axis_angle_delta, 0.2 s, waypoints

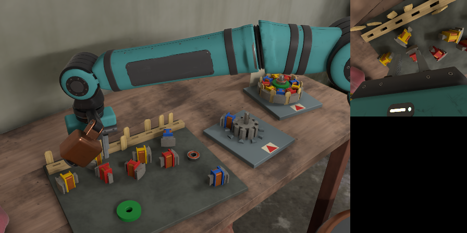R 849 -317 83, -1 0 -100, -99 -11 1, 37. Camera 855 439 710, -22 -79 -57, -96 27 0

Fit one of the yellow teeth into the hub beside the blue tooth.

position: 5.7 1.6 -0.5; rotation: -0.01 -0.05 1.00 8.5
